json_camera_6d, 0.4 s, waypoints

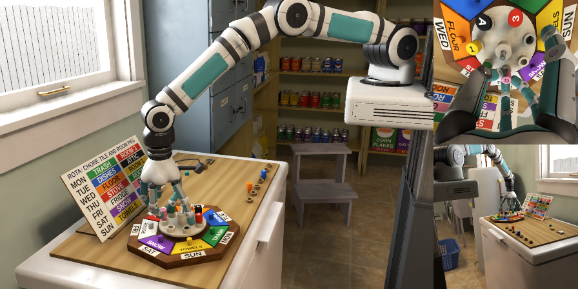R -139 170 993, 1 95 33, -82 20 -53, 15, tips 0 -14 147, 89 -29 145, 10 13 146, -9 12 147, -89 -29 145. Base. Camera 568, -1 -95 -32
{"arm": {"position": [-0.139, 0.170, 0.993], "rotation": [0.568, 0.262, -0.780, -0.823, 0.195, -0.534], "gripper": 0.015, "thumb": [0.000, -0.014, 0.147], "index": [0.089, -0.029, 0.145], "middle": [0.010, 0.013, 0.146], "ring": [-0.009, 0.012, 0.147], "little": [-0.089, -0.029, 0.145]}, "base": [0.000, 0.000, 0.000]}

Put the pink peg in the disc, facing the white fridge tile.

{"arm": {"position": [-0.139, 0.178, 0.996], "rotation": [0.569, 0.262, -0.780, -0.823, 0.195, -0.534], "gripper": 0.000, "thumb": [0.000, -0.003, 0.141], "index": [0.089, -0.029, 0.145], "middle": [0.004, 0.006, 0.141], "ring": [-0.002, 0.003, 0.141], "little": [-0.089, -0.029, 0.145]}, "base": [0.000, 0.000, 0.000]}
